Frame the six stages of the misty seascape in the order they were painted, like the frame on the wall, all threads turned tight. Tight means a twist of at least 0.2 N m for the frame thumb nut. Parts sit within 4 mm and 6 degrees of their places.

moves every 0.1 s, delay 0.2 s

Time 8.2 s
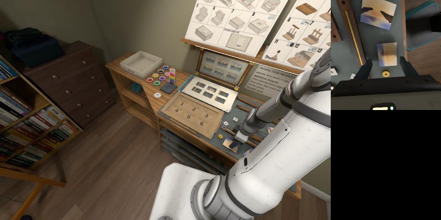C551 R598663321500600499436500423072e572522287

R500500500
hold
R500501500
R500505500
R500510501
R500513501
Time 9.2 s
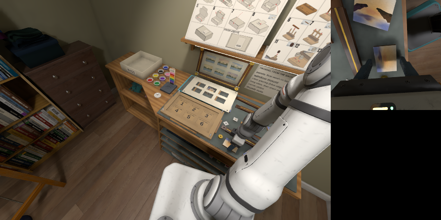C551 R597670321500600499436500423072e576525292

hold
R500500500
R500500500500500500477
hold
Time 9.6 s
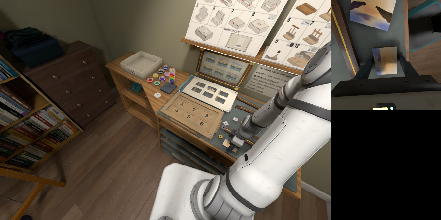C551 R598672321500600499436500423072e577527294

hold
hold
hold
hold
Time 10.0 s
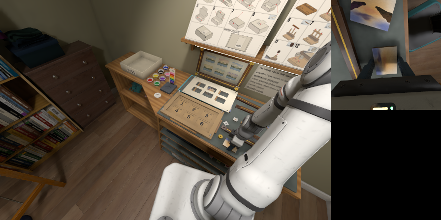C551 R598672321500600499436500423057e577527294

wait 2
R500491501
R498482504
R489478518
R478480534
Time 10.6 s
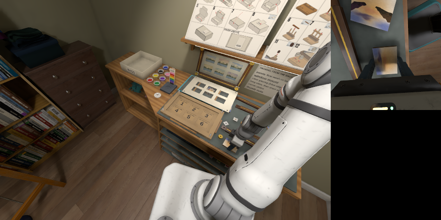C551 R597671321500600499436500423057e576526293

R471488546500499500500
R467495552501498500500
R466498554501497501500
R466499555500497501500
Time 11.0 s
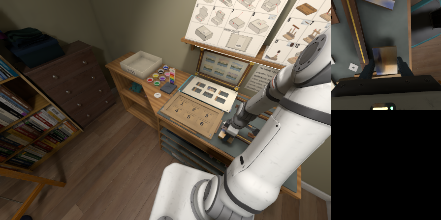C551 R590663334501600499436500423057e568524294

R466499555
R465499554501498500500
R465499554501498500500
R466499554500498501500
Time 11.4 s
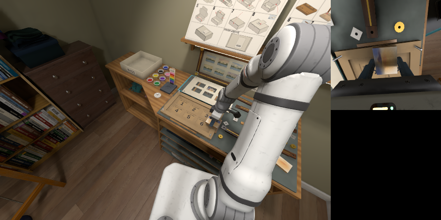C551 R575662358501600499439500421057e560528305

R468500553500498501500
R471502548
R480508531501499500500
R491514514
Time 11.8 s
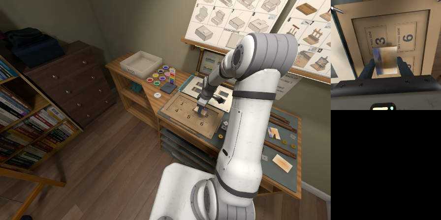C551 R560661381501600499442500419057e553536317

R498510504
R500504500
hold
hold
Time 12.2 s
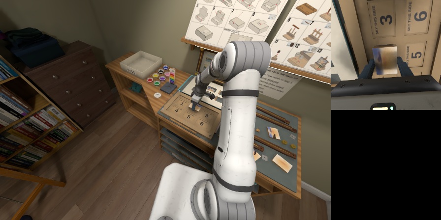C551 R555665390501600499442500418057e550542324

hold
hold
R500503500
R499508499
R499510499
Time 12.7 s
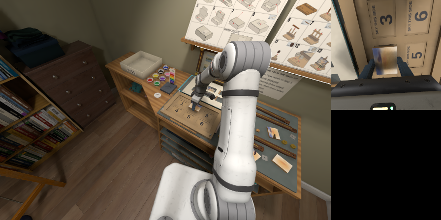C551 R555666390501600500442500418057e550542324

R500508499
R500504500
hold
hold
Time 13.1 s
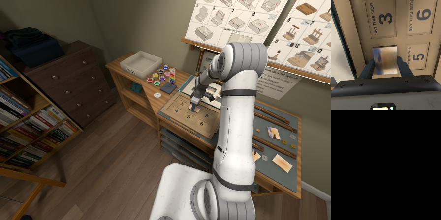C551 R555669390501600500442500418057e550544326

R500500500500500500510
R500500500500500500507
hold
hold
R500496500
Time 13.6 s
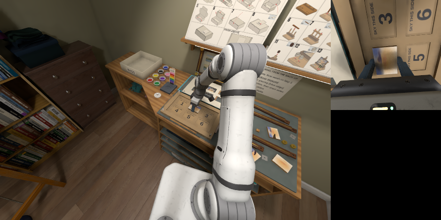C551 R554669390501600499442500418060e550544326

R500488500
R507478497500500500508
R520469491500501500500
R535473485500504500500
